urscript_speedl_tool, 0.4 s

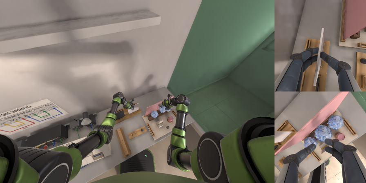R 248 769 393, -2 98 21, 98 5 -17, 23, tips 0 -21 145, 12 20 147, -12 19 146. L -48 885 463, 40 86 31, 48 9 -87, 0, tips 0 6 144, 12 -9 146, -12 -9 146. Base. Camera 1830, 0 80 60, 100 0 0

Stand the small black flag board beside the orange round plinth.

speedl(in_tool([0.017, -0.080, -0.063, 0.06, 0.08, -0.33]), a=5) # right
rq_move(208) # right
set_thumb([0.000, 0.000, 0.000]) # right
set_index([0.000, 0.000, 0.000]) # right
set_middle([0.000, 0.000, 0.000]) # right
speedl(in_tool([0.005, 0.041, -0.121, 0.08, -0.04, -0.11]), a=5) # left
rq_move(255) # left
set_thumb([0.000, 0.000, 0.000]) # left
set_index([0.000, 0.000, 0.000]) # left
set_middle([0.000, 0.000, 0.000]) # left
set_base([0.000, 0.000, 0.000])
